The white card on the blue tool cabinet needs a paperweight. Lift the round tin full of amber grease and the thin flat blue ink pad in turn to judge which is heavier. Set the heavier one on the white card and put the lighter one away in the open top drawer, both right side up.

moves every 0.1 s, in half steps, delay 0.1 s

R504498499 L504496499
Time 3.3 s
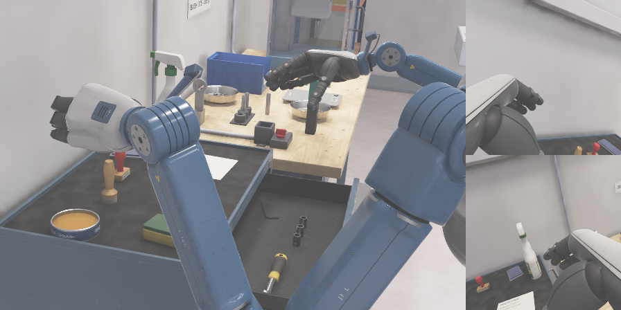C521 R545617676432558456436480574136t521485675i530648677m506649678r482650673l460647646e709623651 L452599535497557582593532481136t521515675i530352677m506351678r482350673l460353646e529675464

R504494499 L504492499
R504482499e494488501 L504484499e498486502
R504468497e494472499 L504470499e502472502
R504454497e494458501 L504454497e500458502
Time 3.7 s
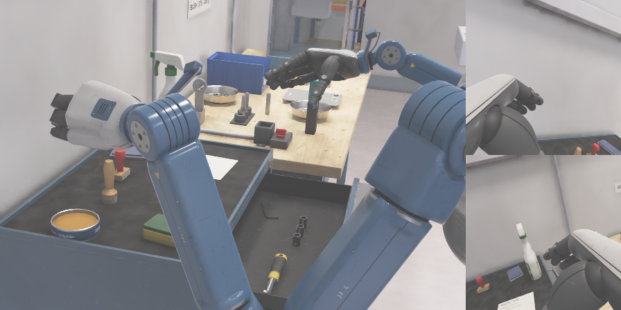C521 R545614677432558456436480574136t521485675i530648677m506649678r482650673l460647646e709622651 L452597535498557582593531481136t521515675i530352677m506351678r482350673l460353646e528674464

R504448497e494454501 L504446497e492452501
R504444499e492452503 L504444499e488450500
R502450500e492456501 L504448499e492454501
R502454500e494458501 L504454499e498456502
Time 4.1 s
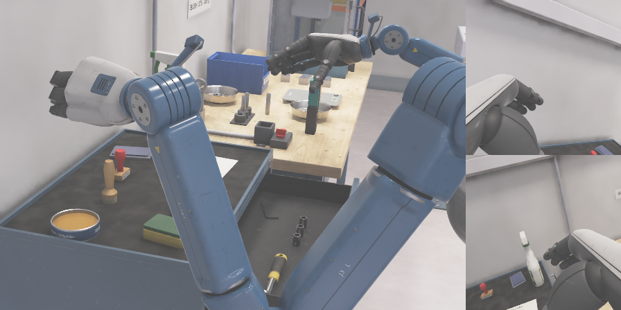C521 R545604676432558456436480574136t521485675i530648677m506649678r482650673l460647646e708613652 L453587535498557582593531481136t521515675i530352677m506351678r482350673l460353646e527664464

R504456499e494458499 L504456499e500458502
R504454499e496458501 L504456499e500458502
R504456499e494460499 L504456497e500458502
R504456497e494458499 L504454497e498456502
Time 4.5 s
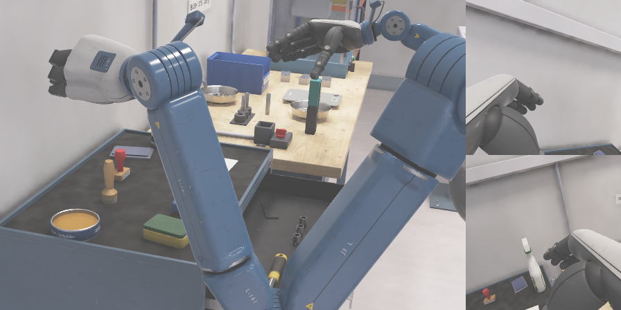C521 R545595677432558456436480574136t521485675i530648677m506649678r482650673l460647646e708604652 L453578535498557582593531481136t521515675i530352677m506351678r482350673l460353646e527655464

R504456497e494458501 L504454499e499456504
R504456499e494458501 L504456499e501458504
R504456499e494458499 L504456499e500458502
R504460499e494460499 L504458499e504460501
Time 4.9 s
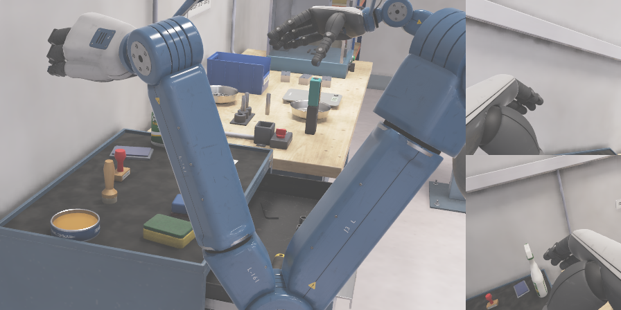C521 R545586676432558456436480574136t521485675i530648677m506649678r482650673l460647646e708595652 L453569535498557582593531481136t521515675i530352677m506351678r482350673l460353646e527647464

R504470499e495466497 L504468499e511466504
R504484499 L504484499
hold
hold
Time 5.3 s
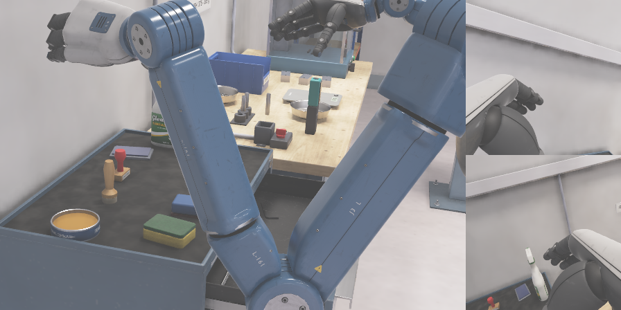C521 R545582676432558456436480574136t521485675i530648677m506649678r482650673l460647646e709588651 L453564535497557582593532481136t521515675i530352677m506351678r482350673l460353646e529640464

hold
hold
L504496499492500503500
L502498502483502505500
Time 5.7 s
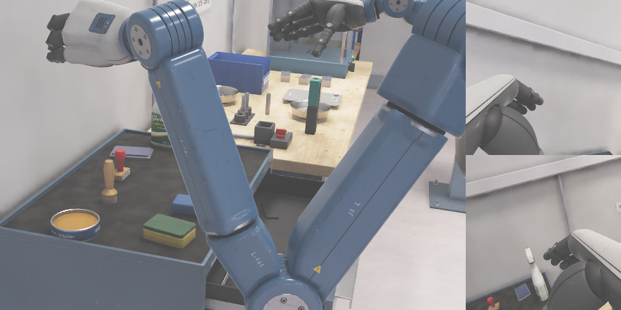C521 R545582677432558456436480574136t521485675i530648677m506649678r482650673l460647646e709588651 L452565535497557582593531481136t521515675i530352677m506351678r482350673l460353646e529640464

L498508509470502505500
L490520514465504506500
L484534521463504509500
L480546526463504509500
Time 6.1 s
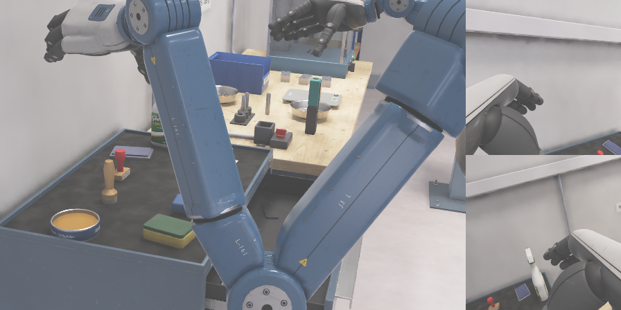C521 R545582676432558456436480574136t521485675i530648677m506649678r482650673l460647646e709588651 L451569537496573568591531472136t521515675i530352677m506351678r482350673l460353646e522634457

L477558531463504509500
L474568533461504511500
L470580536461502511500
L468586538463502509500
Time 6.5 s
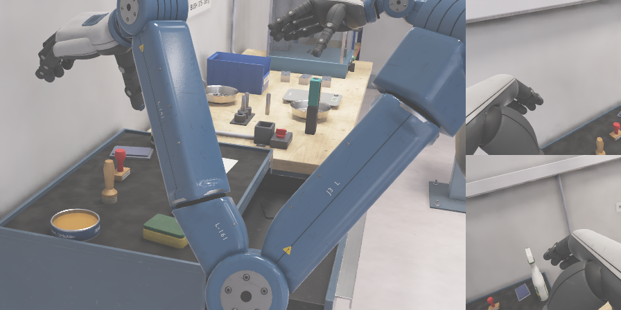C521 R545582677432558456436480574136t521485675i530648677m506649678r482650673l460647646e709588651 L444583542493589545588527461136t521515675i530352677m506351678r482350673l460353646e515627449

L468592538463502509500
L466596539463504511500
L468600538463504511500
L470600538465504510500
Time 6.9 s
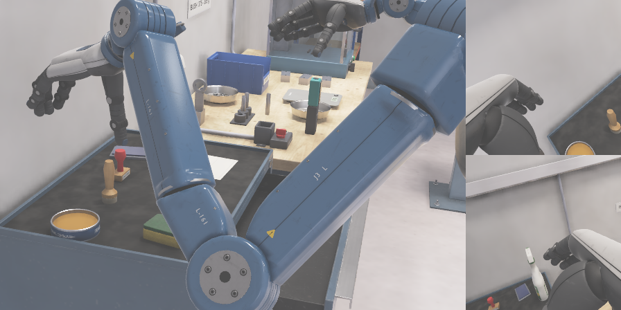C521 R545582677432558456436480574136t521485675i530648677m506649678r482650673l460647646e709588651 L436607550488598516585518451136t521515675i530352677m506351678r482350673l460353646e509620445

L474600535465504510500
L476602533465504510500
L479598530466502512500
L485590527468504512500
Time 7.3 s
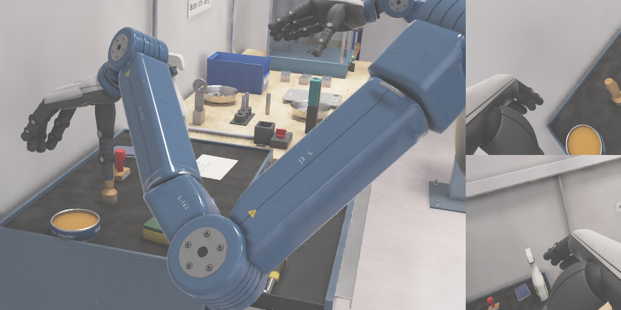C521 R545582677432558456436480574136t521485675i530648677m506649678r482650673l460647646e709588651 L430626555483598493583510446136t521515675i530352677m506351678r482350673l460353646e505616447

L492576522471504509500
L497564515475504509500
L500550510479504508500
L503536506485502505500
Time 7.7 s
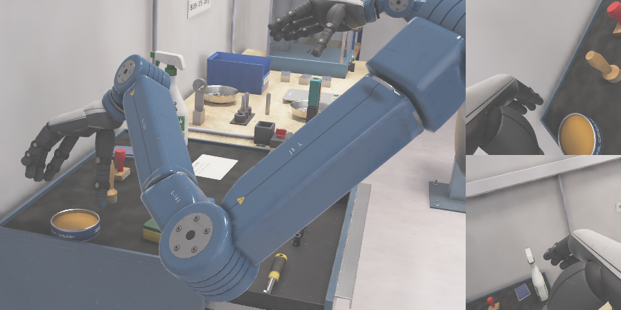C521 R545582677432558456436480574136t521485675i530648677m506649678r482650673l460647646e709588651 L427642557477594473582503443136t521515675i530352677m506351678r482350673l460353646e501615454

L503518504492500503500
L504504501
L504496499500502500500
L504496499
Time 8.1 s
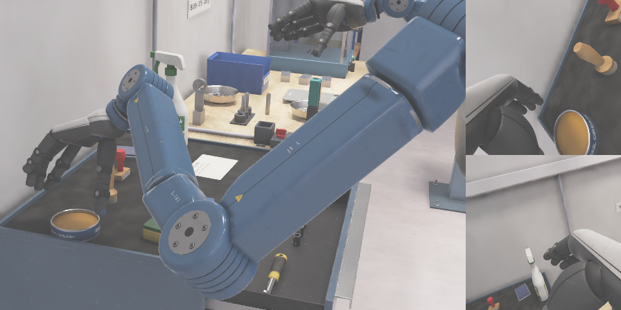C521 R545582677432558456436480574136t521485675i530648677m506649678r482650673l460647646e709588651 L427645558476591467581501442136t521515675i530352677m506351678r482350673l460353646e501616456

hold
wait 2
L504494497
L506494497
hold
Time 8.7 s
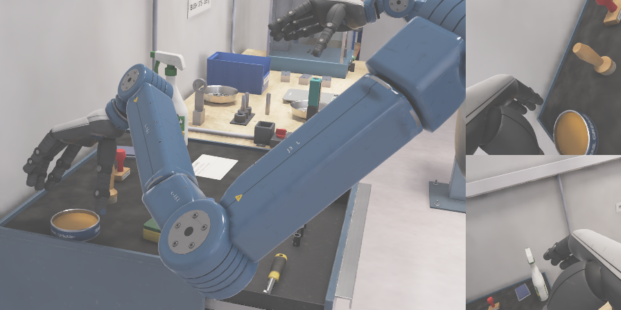C521 R545582677432558456436480574136t521485675i530648677m506649678r482650673l460647646e709588651 L427645558476591468581501442136t521515675i530352677m506351678r482350673l460353646e501616456

L504496499
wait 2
Lm500501500
Li498500500m500517501r500509501l500501501
Li495500500m500561482r500546497l502525509
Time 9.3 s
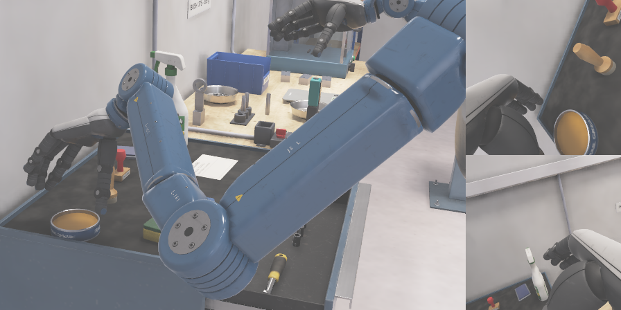C521 R545582677432558456436480574136t521485675i530648677m506649678r482650673l460647646e709588651 L427645558476591468581501442136t521515675i530352677m506352678r482350673l460353646e501616456

Li493500499m502581447r502586462l507569500
Li494500499m503562436r503577433l510588463
Lm503525453r502540430l507560435
Lm501505481r502508459l503522445
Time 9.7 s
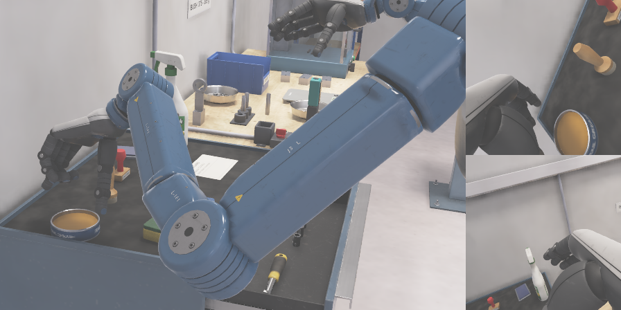C521 R545581677432558456436480574136t521485675i530648677m506649678r482650673l460647646e709588651 L427645558476591468581501442100t521516675i522352676m508436621r484441621l469438629e501616456

Lm500502491r501501486l500500473
Lm500500494r501500497l501500495
Lr500500498l501500497
L502504500t500497501i500510502l501499497
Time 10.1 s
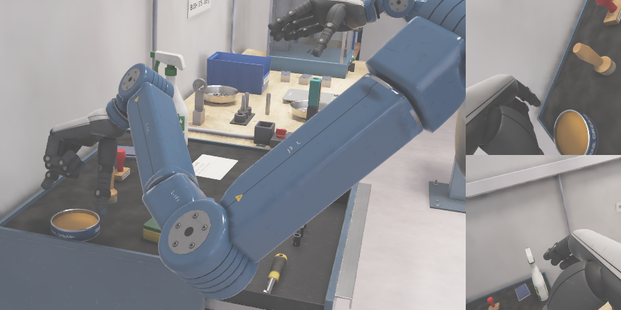C521 R545582677432558456436480574136t521485675i530648677m506649678r482650673l460647646e709588651 L427645558476591468581501442100t521516675i522352676m509438606r486443596l470446588e501616456

L505518503t500494501i500512502
L505534505t500491501i500511501
L505540503l500500499
L504540501t500495500
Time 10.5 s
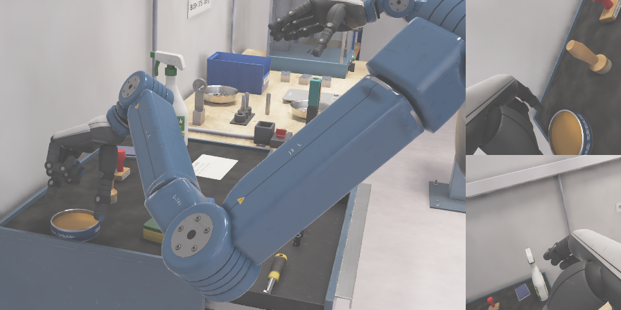C521 R545582677432558456436480574136t521485675i530648677m506649678r482650673l460647646e709588651 L427650559476591467581500442085t522508677i522365678m509438606r486443594l470444585e502617457

L504538501500498502500i500501500
L504536499t500496500
L504530499
L504520497
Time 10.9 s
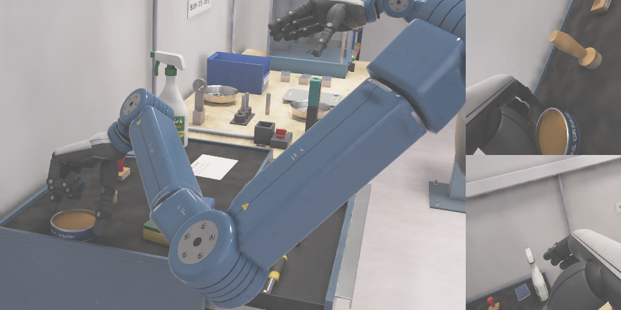C521 R545582677432558456436480574136t521485675i530648677m506649678r482650673l460647646e709588651 L428659559476591467582501443080t522503677i522366678m509438606r486443594l470445585e505620457

L502508500
L502500500
hold
hold
Lt499496500i499505500
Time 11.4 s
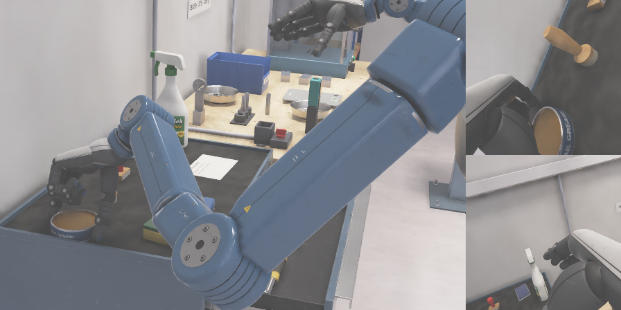C521 R545582677432558456436480574136t521485675i530648677m506649678r482650673l460647646e709588651 L427661559476591467582501442079t522502677i522366678m509438606r486443594l470445585e506621457

Lt499493500i499509500
Lt500490500i500511500
Lt500489500i500511500
Lt500489500
Lt500497500
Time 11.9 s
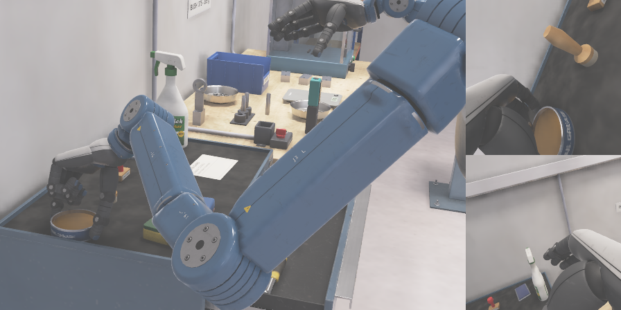C521 R545582677432558456436480574136t521485675i530648677m506649678r482650673l460647646e709588651 L427661559476591467582501442064t521493676i521377678m509438606r486443594l470445585e506621457

Lt501488500i501514500m500500496r500499497l500500497
Lt501479500i502524499m500501495r500500496l501500496
Lt501474499i502528498r500500496l501499496
Lt501472499i502528498m500500495r500500496l501499496
L504494499m500500495r500500496l501499496
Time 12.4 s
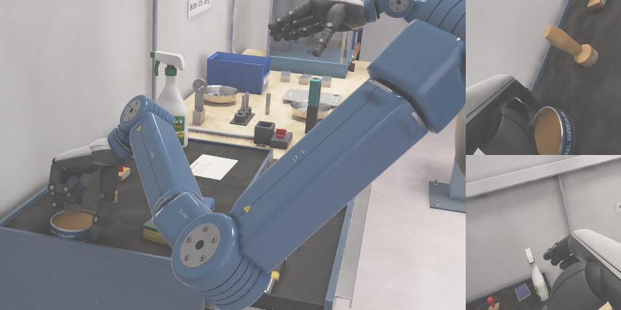C521 R545582677432558456436480574136t521485675i530648677m506649678r482650673l460647646e709588651 L427661559476591467582501442062t521492677i521379678m509439601r486443590l470444581e506621457

L504488499r500499496
L502476500t501472498m500500496r500499496l500499497
L502462500m500500496r500499496l500499497
L504452499
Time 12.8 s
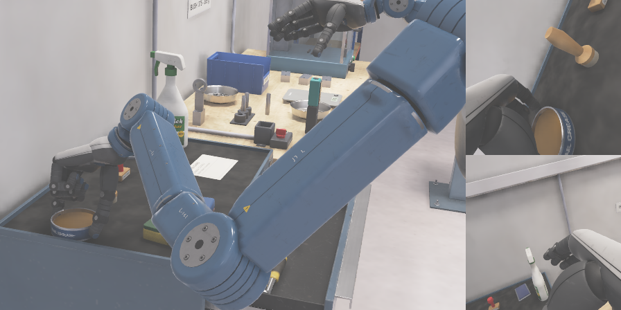C521 R545582677432558456436480574136t521485675i530648677m506649678r482650673l460647646e709588651 L427659559476591467582501442062t521492677i521379678m509438596r486442585l470443577e505621457

L504446499m500499496r499499496l500499497
L504446499
L504450497e482482511
L504458499m500499498r500498499l500499499
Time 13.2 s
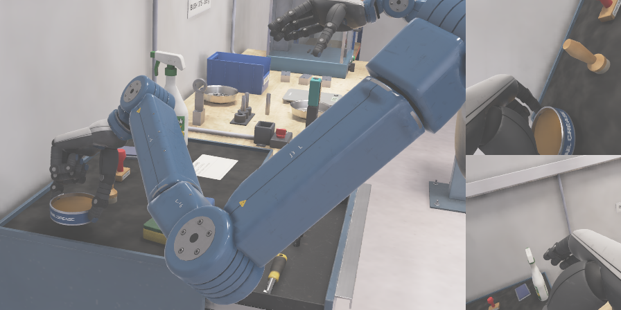C521 R545581677432558456436480574136t521485675i530648677m506649678r482650673l460647646e709588651 L428650559475591468582501442063t521492677i521379678m509437591r486441581l469442573e503618457

L502466498
L504480499
L502488500
hold
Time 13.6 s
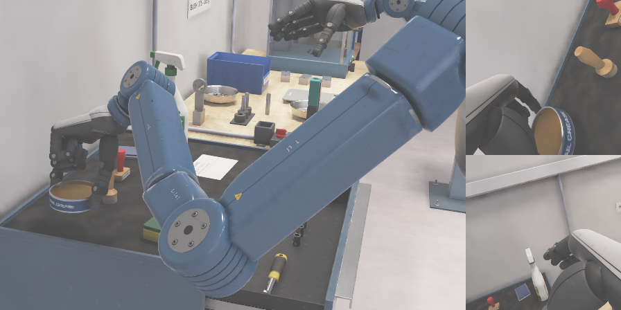C521 R545582677432558456436480574136t521485675i530648677m506649678r482650673l460647646e709588651 L427644559476591467582501442063t521492677i521379678m509436589r486440580l469441572e501616458

hold
hold
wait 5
L505516503
L504536509
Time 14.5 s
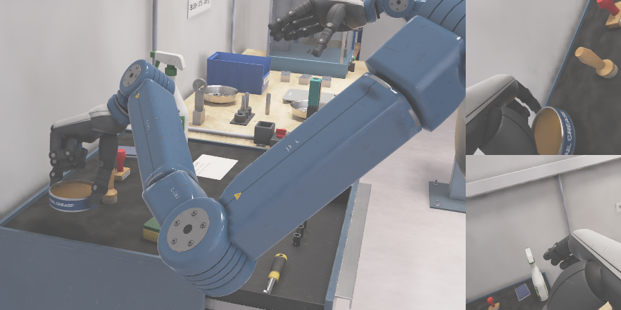C521 R545582677432558456436480574136t521485675i530648677m506649678r482650673l460647646e709588651 L427644559476591467582501442063t521492677i521379678m509436589r486440580l469441572e501616458

L504550511
L502550512
L503546508
L503538506
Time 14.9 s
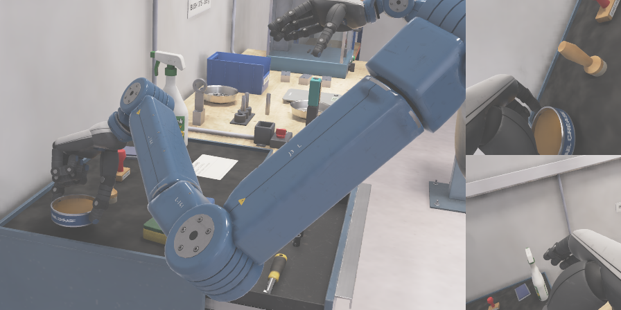C521 R545582677432558456436480574136t521485675i530648677m506649678r482650673l460647646e709588651 L427655561476591467582500443063t521492677i521379678m509436589r486440580l469441572e503619460

L502526502
L504518499
L504508497
hold
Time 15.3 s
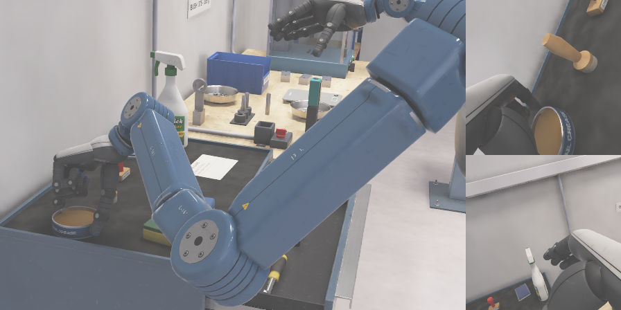C521 R545581677432558456436480574136t521485675i530648677m506649678r482650673l460647646e709588651 L427661562476591467582501442063t521492677i521379678m509436589r486440580l469441572e505621460

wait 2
L502498500t500486500i501514500
Lt500499500i500500501
Lt500501500i500499500
hold
Lt500501500i500500499
Li500499500
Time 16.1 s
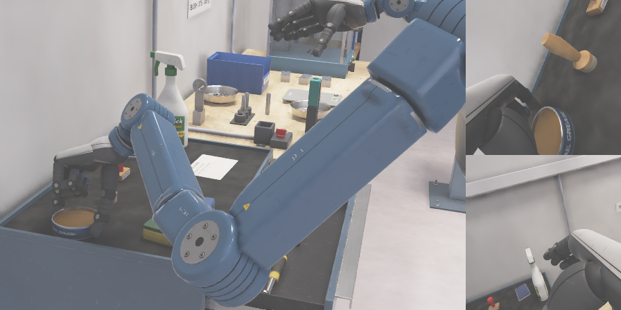C521 R545582677432558456436480574136t521485675i530648677m506649678r482650673l460647646e709588651 L427661562476591467582501442066t521494677i521377678m509436589r486440580l469441572e505621460

L504496499t500504500i500495500m500500501r500500501l500500501
Lt500505500i500492500m500501507r500502506l500500504
Lt500504500i500495500m500503510r500502505l501503507
Lt501500500m500502511r500504506l502505506
L504484499t500501500i500498500m500500509r500501507l501503506
